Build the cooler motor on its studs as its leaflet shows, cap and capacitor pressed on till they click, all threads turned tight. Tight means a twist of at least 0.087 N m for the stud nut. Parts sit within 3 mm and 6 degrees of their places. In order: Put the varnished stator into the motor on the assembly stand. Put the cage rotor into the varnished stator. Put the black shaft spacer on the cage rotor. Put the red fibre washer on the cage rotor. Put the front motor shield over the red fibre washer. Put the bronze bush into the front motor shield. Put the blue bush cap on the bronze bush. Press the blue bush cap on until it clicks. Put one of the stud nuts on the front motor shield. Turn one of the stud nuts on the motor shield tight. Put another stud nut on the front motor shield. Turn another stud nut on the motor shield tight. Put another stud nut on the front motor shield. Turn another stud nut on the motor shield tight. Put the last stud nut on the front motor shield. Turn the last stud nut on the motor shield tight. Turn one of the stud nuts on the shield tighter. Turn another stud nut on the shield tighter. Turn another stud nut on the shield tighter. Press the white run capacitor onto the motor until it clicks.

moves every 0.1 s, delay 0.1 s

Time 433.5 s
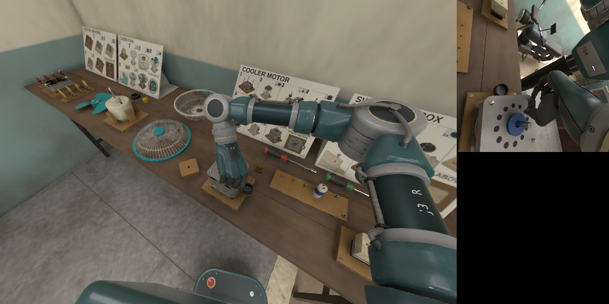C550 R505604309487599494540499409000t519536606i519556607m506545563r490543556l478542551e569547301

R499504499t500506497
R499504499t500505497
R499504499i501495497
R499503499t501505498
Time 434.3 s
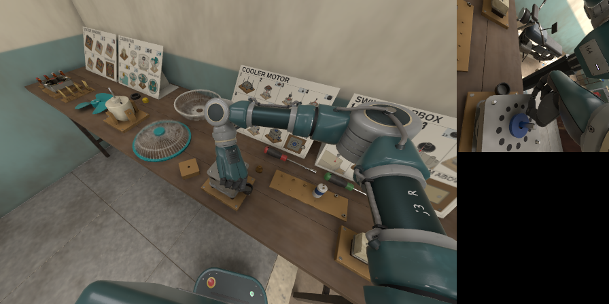C550 R505607309487599494540499409000t518536606i519556607m506545563r490543556l478542551e569549301

hold
hold
hold
hold
R498501499502500496500t501506497i501494497
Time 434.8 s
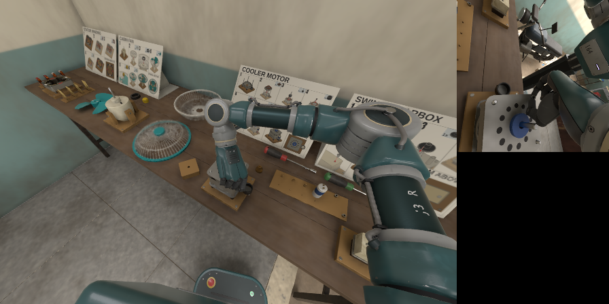C550 R505607309487599494540499409000t518536606i519556607m506545563r490543556l478542551e569549301

R498500499504500492500
R497500499506499489500e485489504
R497500499507499487500
R498500499507500485500
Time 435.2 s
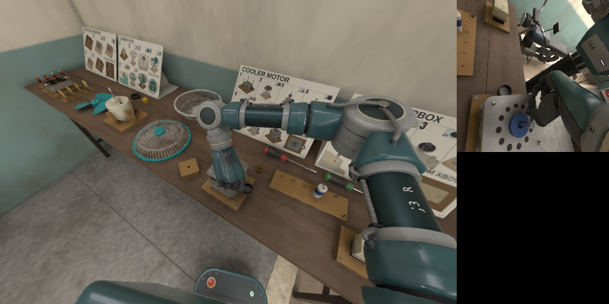C550 R505607309499600500541500409000t518536606i519556607m506545563r490543556l478542551e565546302

R498501500507501484500
R498501499507500484500e475490504
R498501499507500485500e473486503
R498501499506500487500e479493502
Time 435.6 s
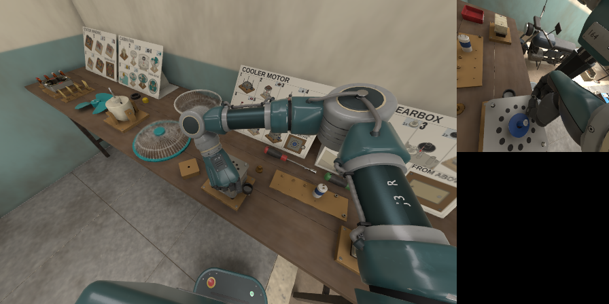C550 R506607309522597510541500409000t518536606i519556607m506545563r490543556l478542551e556542304

R498501499505500489500e486504502
R499500500
R500500500501500498500
R500500500
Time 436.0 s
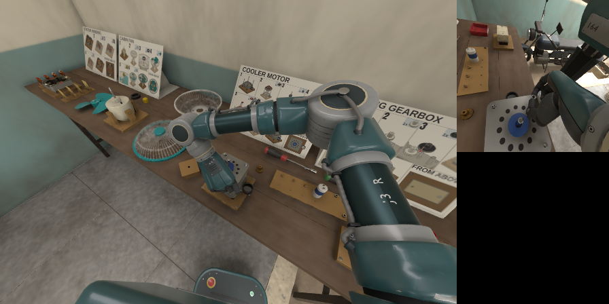C550 R506607309534593515541500409000t518536606i519556607m506545563r490543556l478542551e550541305

hold
hold
hold
hold
hold
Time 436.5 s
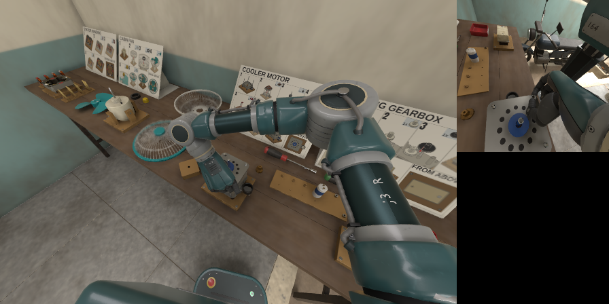C550 R506607309534593515541500409000t518536606i519556607m506545563r490543556l478542551e549541305

R499501500501500498500e498507501
R499501500501500497500e498509501
R499502500501500497500e498510501
R499502500501500497500e498510501
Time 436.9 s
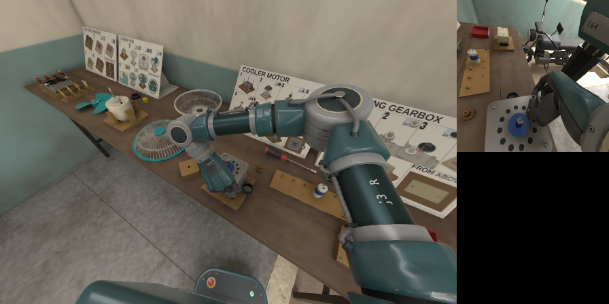C550 R506607309537592516541500409000t518536606i519556607m506545563r490543556l478542551e549543305

R499502500e499511501
R499502500e503511500
R500502500
hold
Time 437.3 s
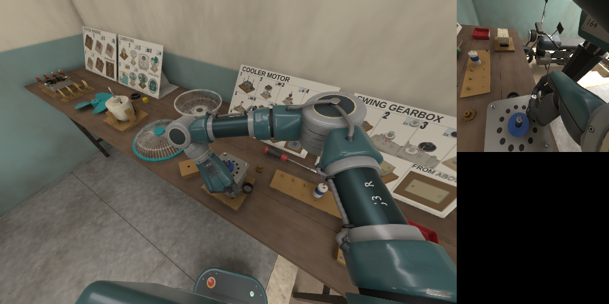C550 R506607309539591517541500409000t518537605i519557607m506545563r490543556l478542551e549546306

R499500500
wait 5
Rt500502499i501496498
Rt499500500i500499500
Rt500499500i500501500
Rt500498500i499501500
Rt501497500i500502500
Ri500502500
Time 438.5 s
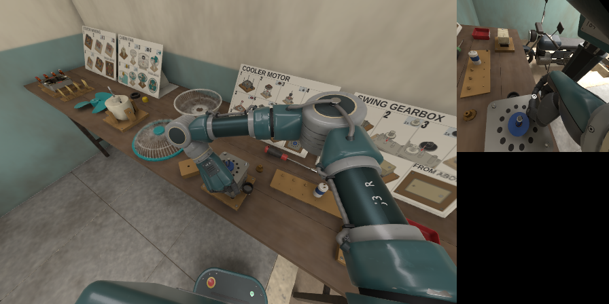C550 R506607310539591517541500409002t518535605i518559607m506545563r490543556l478542551e549546305

Ri500502500
Rt500499500
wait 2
R500499499498496505500
R500499499496491510500e513492498
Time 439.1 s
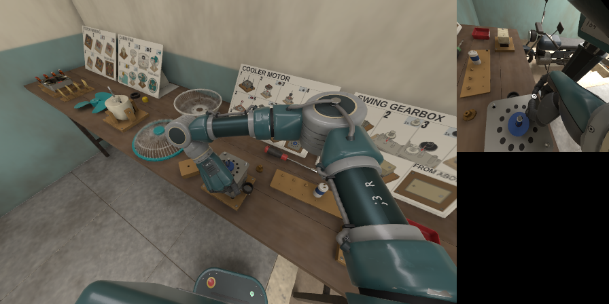C550 R506607309538591517541500409004t518534605i518561607m506545563r490543556l478542551e549546305

R501498499495489513500m500500501r500500501l500500501e515485497
R501498499495489513500i500501500m500499505r500498504l501498503e513484497
R501498499496489513500t499499501m500498507r500499503l500499503e514485496
R501498499497489513500m500499507r500498506l501498505
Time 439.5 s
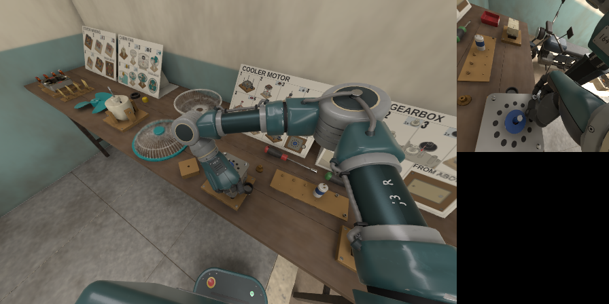C550 R506607309518597515555503417005t518533605i518562607m506544566r490542558l478541553e554542304

R501498499497489513500m500500506l500499503
R500499499498489512500r500500504
R500499499499493507500r500500502l500500502
Rm500500501r500500502
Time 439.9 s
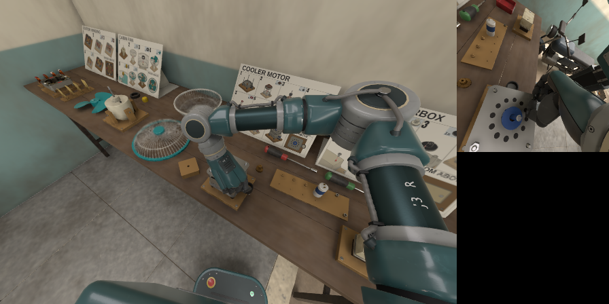C550 R505606309498599513567511426005t517532606i518562607m506543573r490541563l478539557e562540303

Rr500500502
Rr500500502l501500501
R499500500t500503500i500498500l501500501
Rt500505500i500496500
R499500499i500496500
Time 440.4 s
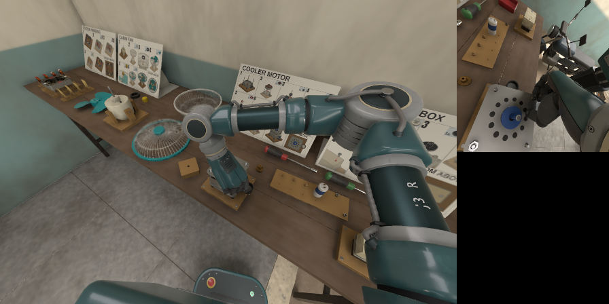C550 R506606309497599513567511427005t517533606i518562607m506543574r490540566l479539559e563540302

Ri500495500
Rt500497500i500495500
Rt500499499i500498499
Rt501505496i501495496m500500498r500500497l500500498
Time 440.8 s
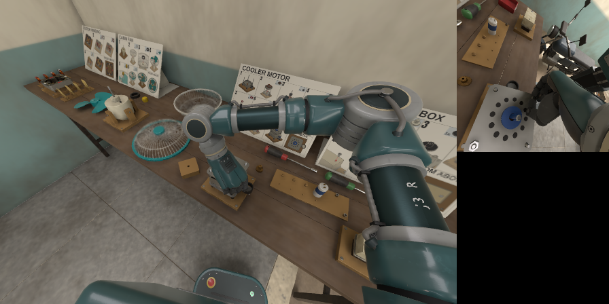C550 R506606309497599513567511427001t518534607i518557608m506543574r490540566l479539559e562540302

Rt501510494i502493494m500500497
Ri502492495m500500497r500500497l500500497
Rt501510496i502490495m500500497r500500497
Rt501509497m500500497r500500497l501501498
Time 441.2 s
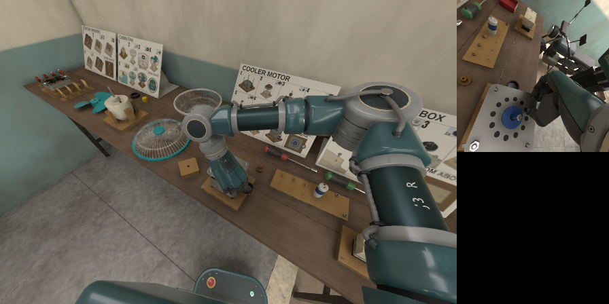C550 R506607309497599513567511427000t518537604i519556607m506543571r490540563l479539556e563540302

Rm500500497r500500497l501501498
Rt501510496m500500497r500500497l500501498
R499500499500501500500t501510495i501490494m500500497l500500498
R499500499500506501500m500500497r500501497l500500498e503498499
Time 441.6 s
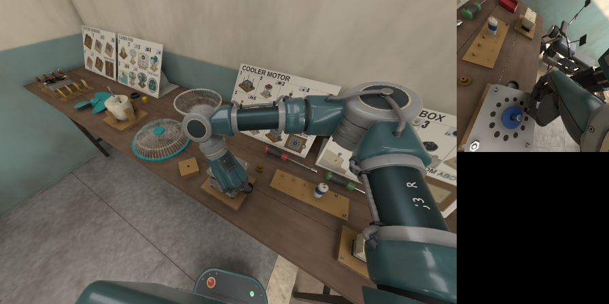C550 R506606309497599513567511426000t518537606i520555608m506543567r490540559l479541554e562540302

R499501499500512502500
R498501499499521502500m500501498l500501498
R498501499499530503500r499501499
R497500500499538505500e524507493
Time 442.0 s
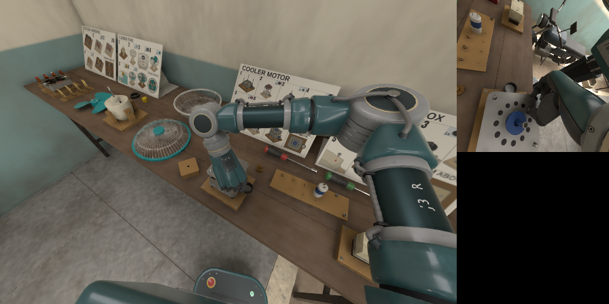C550 R506607309498599512548512413000t518538605i519554607m506544564r491541557l479541552e565541302

R497499499499544506500
R497499499499547506500m500501499r500501499e533507487
R497499500498548506500
R496499500498548506500e536502481
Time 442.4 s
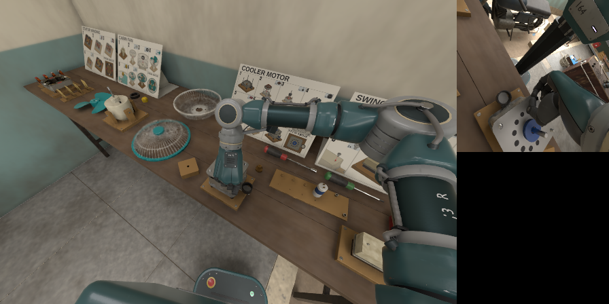C550 R506607309498599513486512402000t519539605i519554606m506545563r490542556l478541551e576544298

R496499500499548506500e537501478
R496498501499548506500e537499475
R496498502499548506500t500508496i502492496e534496474
R497498503499548506500e530493474
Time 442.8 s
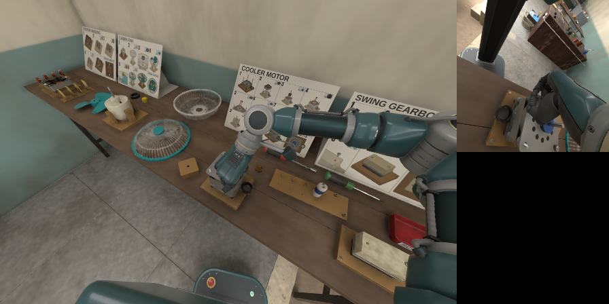C550 R505607309498599512425506434000t519540604i519552606m506545563r490543556l478541551e591544289

R497498504499547506500
R498498504499542505500e519482479
R498498504500536505500e509470484
R499499505500533504500t500509495i502492496
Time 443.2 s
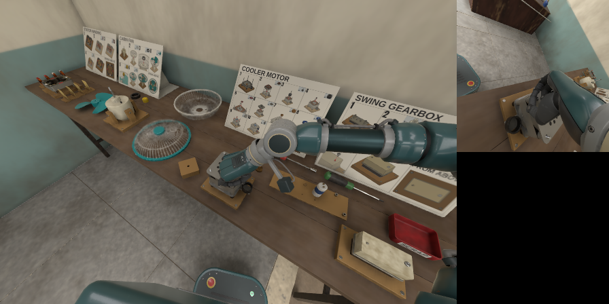C550 R505608309498599512400499491000t519541605i519551606m506545562r490543556l478541551e601540280

R500499504499531504500e502479491
R500499503499529504500e507505493
R500499503499528503500t500510495e512529495
R500500503499533504500e512550497
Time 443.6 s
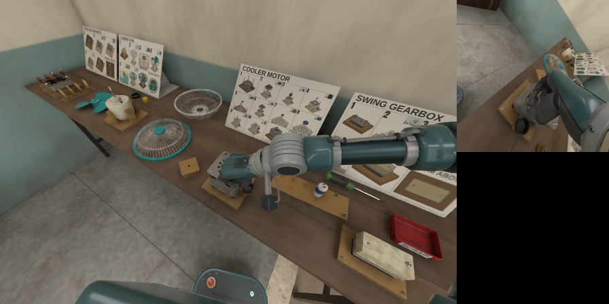C550 R505607309497599512406493533000t519540605i519551606m506545562r490543556l478541551e603532277

R500500504500541504500i502492495
R501499504500535504500e499539505
R501498504501518503500i502491495
Rt500510494
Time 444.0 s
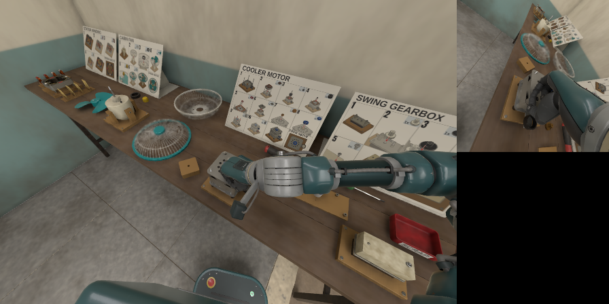C550 R505607309497599512432489572000t519541606i519550606m506545562r490543556l478541551e605550278

R502499503
hold
R502499503t500511494
R502498503
R502497503
Ri502490494
Rt500511493
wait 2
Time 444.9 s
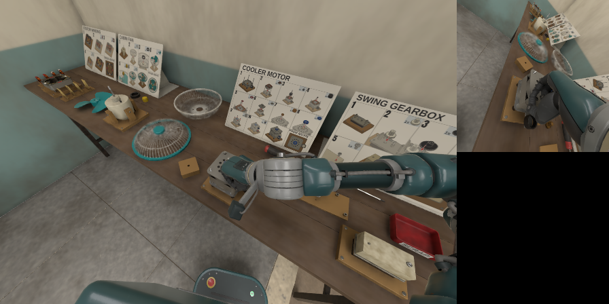C550 R505606309497599513433488573000t520541607i520550608m506545562r490543556l478541551e605552278

hold
Rt499506495i501496496m500499503r500499502l500499501
Rt498497499i499506499m500499506r500498506l501499503
Rt498491499i498512500m500499510r500497507l501498507
Rt498490501i498513501m500501507r500499507
Rt498490501i498510500m500500505
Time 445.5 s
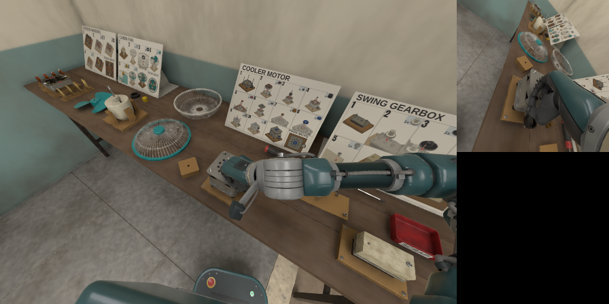C550 R505606309497599513433488573000t518536606i519558608m507544571r490540562l479539556e605552278

Rt499496501i499504500r500500502l500500502
Rt500499500i500499500r500500501l500500502
Rt500501500m500500501r500500501
Rt500501500
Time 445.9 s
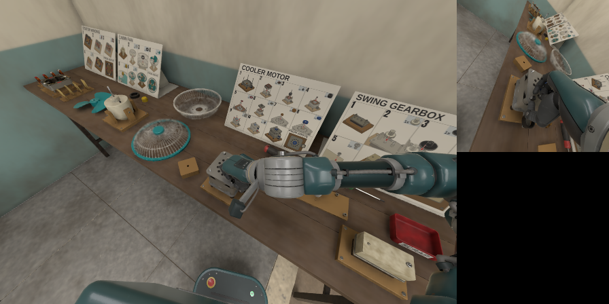C550 R505606310497599513433488573008t517530607i518564608m507544574r490540565l479539559e605551277

R499500500
hold
R499499500
hold
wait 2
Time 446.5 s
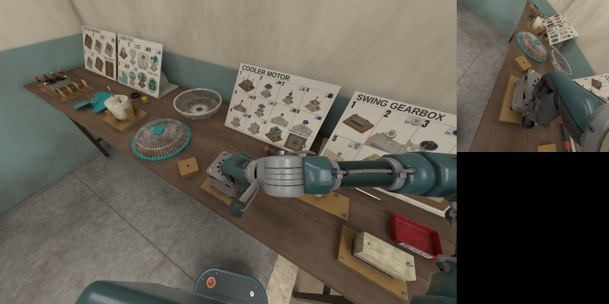C550 R505606310497599513433488573007t517531607i518563608m507544574r490540566l479539560e605551277

hold
R499500499
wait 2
R500500499500496499500
R501501499500491498500
R500501499500481497500
R499500499501471496500e503473494
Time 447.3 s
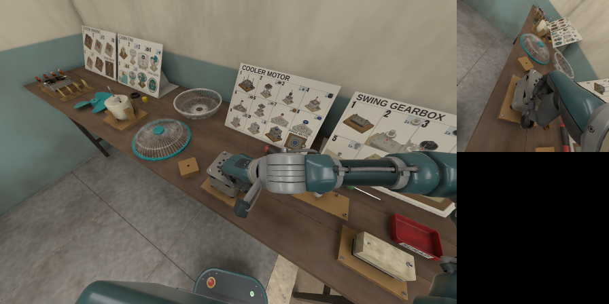C550 R506606310498599513426490567007t517531607i518563608m507544574r490540566l479539560e606550276

R499499500501466496500
R499499501501466496500
R498499501501467497500
R498499500501468497500e496506506
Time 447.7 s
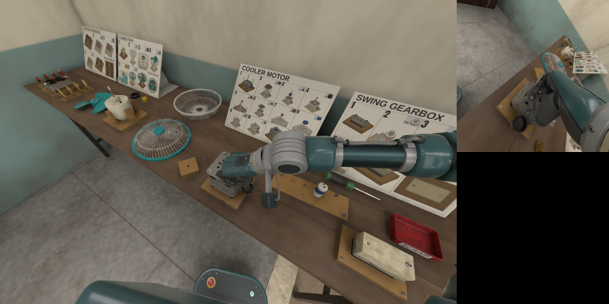C550 R506606310498599512405494530007t517531607i518563608m507544574r490540566l479539560e606539275

R498499499501467497500e496528509
R498499499502458495500e491541517
R498500499502449494500
R497500499502443493500
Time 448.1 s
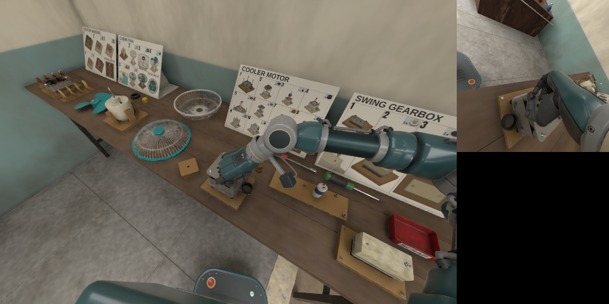C550 R505607310497599513405501469007t517531607i518563608m507544574r490540566l479539560e602548280

R497499498502441493500
R498500498502441492500e456497532
R498500498502440492500e454491529
R499500498503440492500e453484525
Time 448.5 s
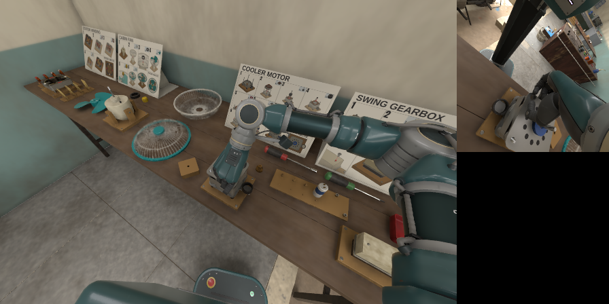C550 R505606310496599513461510409007t517531607i518563608m507544574r490540566l479539560e587552292

R499501498503440491500
R500501498503441491500e457482516
R500500499503442491500e461473511
R500499499502460493500
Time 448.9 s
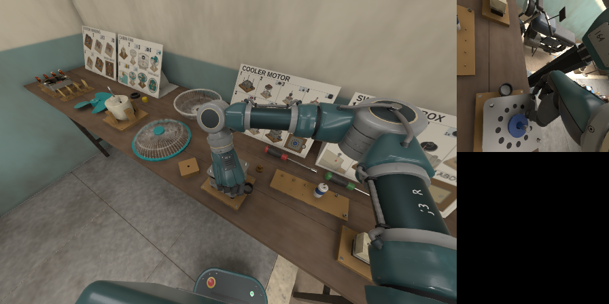C550 R505607309496599512546513412007t517531607i518563608m507544574r490540566l479539560e569547301

R499500499501483497500
Re498496500
hold
hold
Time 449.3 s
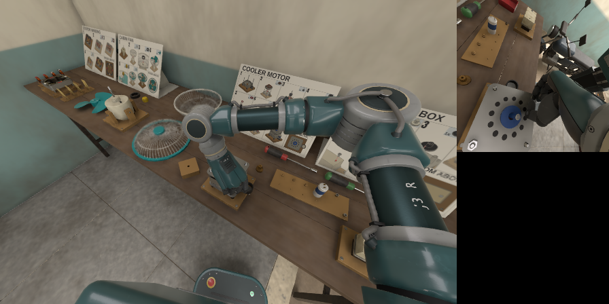C550 R505606309497599512567511427007t517531607i518563608m507544574r490540566l479539560e563541302

hold
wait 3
R498499499
hold
hold
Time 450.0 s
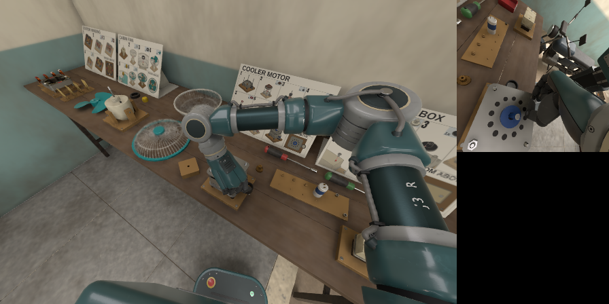C550 R505606309497599512567511427007t517531607i518563608m507544574r490540566l479539560e562540302

hold
Rt500504500i500495500
hold
Ri500495500
Rt500502500i500500499
R499500500t500502500
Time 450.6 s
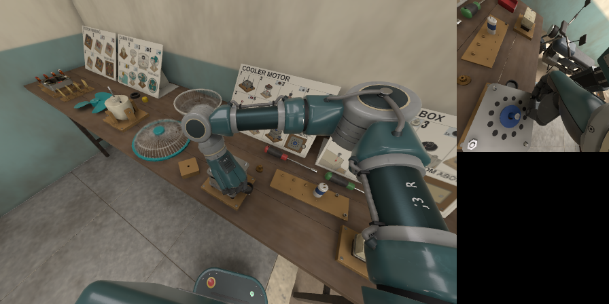C550 R505606309497599512567511427001t517535607i518559608m507544574r490540566l479539560e562540303

Rt501500498i501496498
Rt501505496i502491496m500500497r500500498l500500498
R499500499t502510493i503486493r500500497
Rm500500497l501500497
Rt501511495i502486493m500500497r500500497
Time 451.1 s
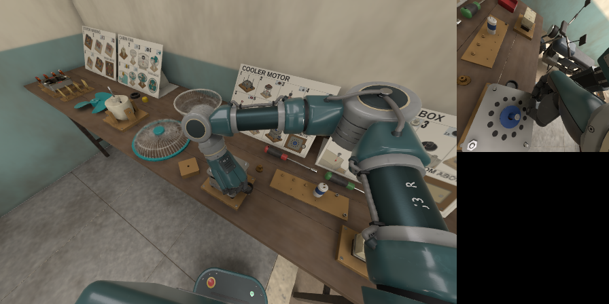C550 R505606309497599512567511427000t518536605i519558607m507544572r490540564l479539558e562540303

Rm500500497r500500497l501501497
Rm500500497r500500497
Rt502511494i501487492m500500497r500500497l500500498
R499500501500504500500m500500497r500500497l500500498
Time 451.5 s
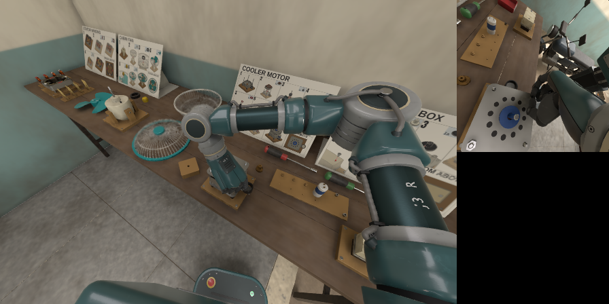C550 R505606309497599512567511427000t517537606i521557608m507544568r490540561l479540555e562540303

R498500501500512501500
R498501501500526503500m500500497r500501498l500501498
R498501501499543506500e526508493
R498501502498554507500
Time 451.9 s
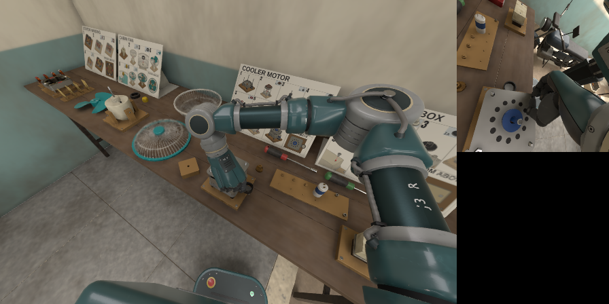C550 R505606309498599513552512415000t518536606i518557608m507544565r490540558l479540553e565542302

R499501502498558507500m500501499r499501499l500501499e542509484
R499501502498558507500
R500501502498558507500e547506475
R500501502498559507500r500502499
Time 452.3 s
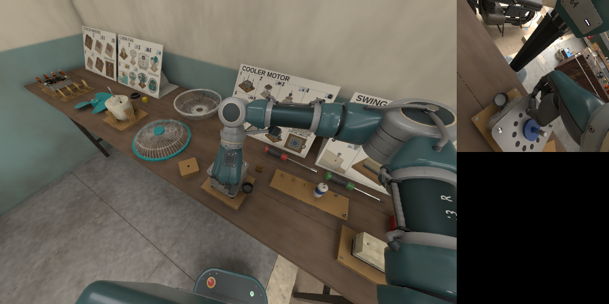C550 R505606309498599512473511404000t518536606i518557608m507545563r490541557l478541551e581545296

R500501502499559507500e544497468
R501501501499556507500
R501501501499550507500e530485471
R501501501498545506500e519475477
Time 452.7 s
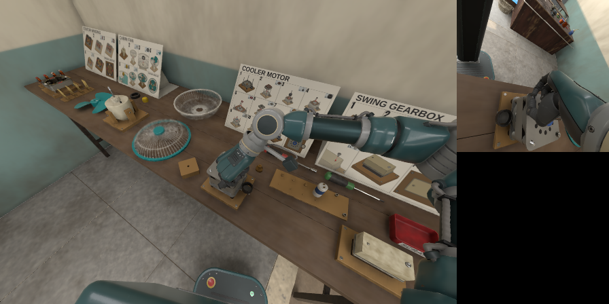C550 R505606310498599513415505448000t518536605i518557608m507545563r490543556l478542551e598544284

R501501501499539505500
R501501500499533504500
R501502499499529504500e507497491
R500502498499529504500e514524492
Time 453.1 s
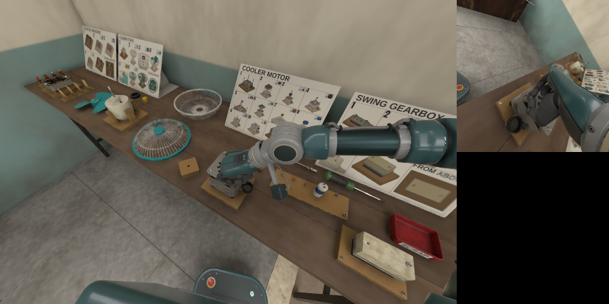C550 R505606310498599513401496512000t518536605i518557608m507545563r490543556l478542551e603533277

R500502498499534504500e515549494
R500502498499539505500
R500501499499539505500t502510495i503486490e501565500
R499501500500525504500
